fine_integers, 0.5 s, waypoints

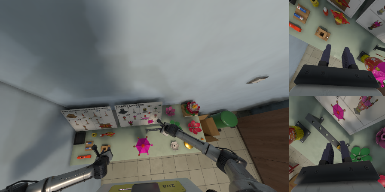R 296 -161 150, 21 32 -92, 83 -55 0, 22. L 147 280 239, 38 16 -91, 39 -92 0, 34. Base. Camera 219 -4 1057, 40 -2 -91, -6 -100 0
29648,-16097,15046,-25693,-13758,-5074,2239,14726,28001,23946,-29347,-5991,-6334,3377,0,0,0

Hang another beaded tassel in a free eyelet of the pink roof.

29813,-16117,11575,-25753,-13786,-4902,2193,14713,27988,23922,-29347,-5992,-6335,3377,1,-8,-2
